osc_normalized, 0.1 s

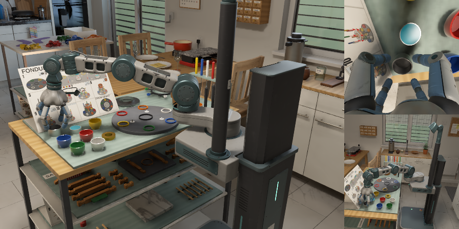R 585 512 70, 9 10 -99, -55 84 4, 80, tips 0 -50 157, 49 0 157, 0 49 157, -49 0 157. Base. Camera -762 990 673, 70 -60 -39, -65 -76 1

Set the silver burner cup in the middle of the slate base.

[0.002, 0.001, -0.040, 0.000, 0.000, 0.000, 0.16, 0.000, 0.038, 0.000, -0.036, 0.000, 0.000, 0.000, -0.037, 0.000, 0.037, 0.000, 0.000, 0.000, 0.000, 0.000]
